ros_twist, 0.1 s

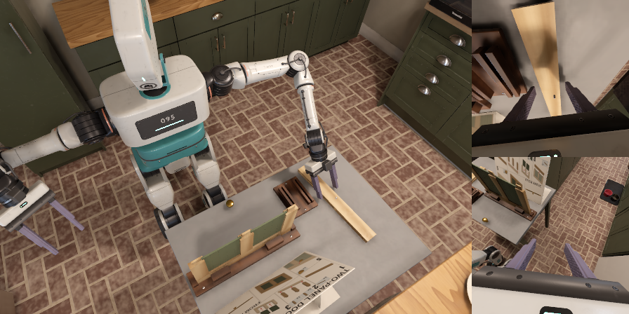R 372 -394 351, 49 24 -84, 42 -91 -2, 74. L 486 506 30, 53 7 -84, -13 99 1, 78. Base. Camera 848 -90 1171, -50 24 -83, 46 89 -2

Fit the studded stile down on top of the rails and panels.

right_twist: {linear: {x: 0.000, y: 0.000, z: 0.000}, angular: {x: 0.00, y: 0.00, z: 0.00}}
right_gripper: {position: 0.074}
left_twist: {linear: {x: 0.007, y: 0.004, z: -0.038}, angular: {x: 0.00, y: 0.00, z: 0.00}}
left_gripper: {position: 0.078}
cmd_vel: {linear: {x: 0.000, y: 0.000}, angular: {z: 0.00}}
